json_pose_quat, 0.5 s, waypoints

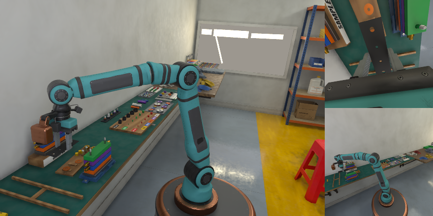R 722 276 945, 1 0 -100, -92 39 -1, 43. Base. Camera 435 1218 1442, -11 -94 -32, -99 9 6
{"arm": {"position": [0.722, 0.276, 0.945], "rotation": [0.003, -0.552, 0.834, -0.001], "gripper": 0.043}, "base": [0.000, 0.000, 0.000]}

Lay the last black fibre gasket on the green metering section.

{"arm": {"position": [0.598, 0.229, 0.962], "rotation": [0.001, -0.552, 0.834, 0.000], "gripper": 0.039}}
